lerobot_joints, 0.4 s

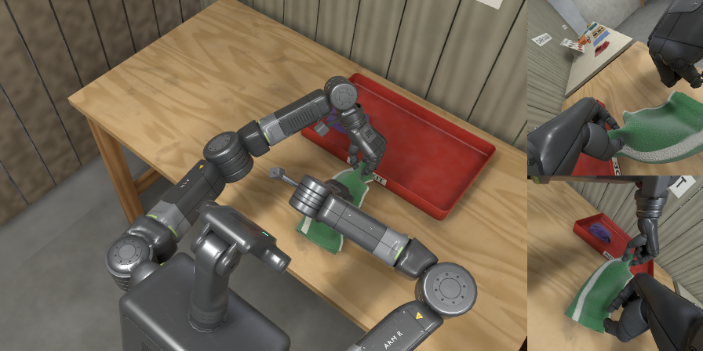R joints 119 18 -84 111 71 -96 90, 482 13 933, 0 0 -100, 100 1 0, 8, tips 15 21 124, 18 45 124, 6 44 74, -10 40 66, -21 39 60. L joints 105 8 -60 42 99 -90 -53, 644 15 934, 0 0 -100, -1 100 0, 3, tips 15 -32 124, 16 -55 125, 6 -44 67, -10 -40 59, -21 -40 53. Torso joints 145. Base. Camera -126 -295 1968, 46 38 -80, 64 -77 0
{"right_j1.pos": 119.3, "right_j2.pos": 17.8, "right_j3.pos": -84.5, "right_j4.pos": 110.8, "right_j5.pos": 71.2, "right_j6.pos": -95.7, "right_j7.pos": 90.5, "right_grip.pos": 8, "right_thumb_x.pos": 15.1, "right_thumb_y.pos": 21.4, "right_thumb_z.pos": 123.9, "right_index_x.pos": 17.8, "right_index_y.pos": 45.1, "right_index_z.pos": 123.5, "right_middle_x.pos": 5.9, "right_middle_y.pos": 43.8, "right_middle_z.pos": 74.0, "right_ring_x.pos": -9.8, "right_ring_y.pos": 39.8, "right_ring_z.pos": 65.9, "right_little_x.pos": -21.0, "right_little_y.pos": 39.0, "right_little_z.pos": 59.5, "left_j1.pos": 104.7, "left_j2.pos": 7.6, "left_j3.pos": -60.1, "left_j4.pos": 42.2, "left_j5.pos": 98.5, "left_j6.pos": -89.7, "left_j7.pos": -52.5, "left_grip.pos": 3, "left_thumb_x.pos": 14.5, "left_thumb_y.pos": -31.6, "left_thumb_z.pos": 124.0, "left_index_x.pos": 16.2, "left_index_y.pos": -55.0, "left_index_z.pos": 125.1, "left_middle_x.pos": 6.5, "left_middle_y.pos": -43.9, "left_middle_z.pos": 66.5, "left_ring_x.pos": -9.6, "left_ring_y.pos": -39.8, "left_ring_z.pos": 59.0, "left_little_x.pos": -21.2, "left_little_y.pos": -39.5, "left_little_z.pos": 53.3, "t1.pos": 144.6, "forward.pos": 0.0, "left.pos": 0.0, "turn_left.pos": 0.0}

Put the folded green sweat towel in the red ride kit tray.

{"right_j1.pos": 119.4, "right_j2.pos": 17.6, "right_j3.pos": -84.4, "right_j4.pos": 110.5, "right_j5.pos": 71.3, "right_j6.pos": -95.8, "right_j7.pos": 90.3, "right_grip.pos": 0, "right_thumb_x.pos": 15.3, "right_thumb_y.pos": 33.7, "right_thumb_z.pos": 124.6, "right_index_x.pos": 17.0, "right_index_y.pos": 50.9, "right_index_z.pos": 124.9, "right_middle_x.pos": 5.7, "right_middle_y.pos": 43.9, "right_middle_z.pos": 74.5, "right_ring_x.pos": -9.9, "right_ring_y.pos": 40.4, "right_ring_z.pos": 66.8, "right_little_x.pos": -20.8, "right_little_y.pos": 39.0, "right_little_z.pos": 59.2, "left_j1.pos": 105.2, "left_j2.pos": 7.5, "left_j3.pos": -61.1, "left_j4.pos": 41.6, "left_j5.pos": 99.5, "left_j6.pos": -89.5, "left_j7.pos": -52.8, "left_grip.pos": 0, "left_thumb_x.pos": 18.8, "left_thumb_y.pos": -61.7, "left_thumb_z.pos": 110.9, "left_index_x.pos": 22.7, "left_index_y.pos": -26.1, "left_index_z.pos": 109.8, "left_middle_x.pos": 6.5, "left_middle_y.pos": -45.0, "left_middle_z.pos": 62.8, "left_ring_x.pos": -10.5, "left_ring_y.pos": -41.5, "left_ring_z.pos": 56.4, "left_little_x.pos": -21.1, "left_little_y.pos": -40.3, "left_little_z.pos": 52.1, "t1.pos": 145.0, "forward.pos": 0.1, "left.pos": -0.1, "turn_left.pos": 0.0}
